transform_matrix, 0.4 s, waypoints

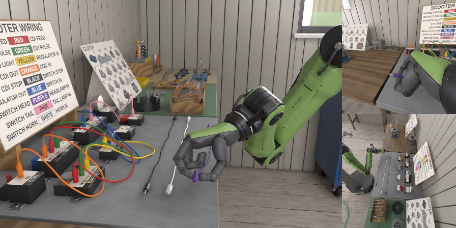R 500 -275 64, 60 22 -77, 56 -80 21, 1, tips 18 34 106, 19 56 108, 6 45 64, -10 42 57. Base. Camera 920 82 358, -68 -68 -28, -71 71 0
matrix: 0.569 0.563 0.600 0.500 0.556 -0.800 0.224 -0.275 0.606 0.206 -0.768 0.064; gripper: 0.001; thumb: 0.018 0.034 0.106; index: 0.019 0.056 0.108; middle: 0.006 0.045 0.064; ring: -0.010 0.042 0.057
base: 0.000 0.000 0.000

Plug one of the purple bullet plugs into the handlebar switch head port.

matrix: 0.512 0.589 0.625 0.484 0.714 -0.696 0.072 -0.330 0.478 0.410 -0.777 0.087; gripper: 0.000; thumb: 0.018 0.037 0.104; index: 0.020 0.052 0.106; ring: -0.010 0.040 0.058
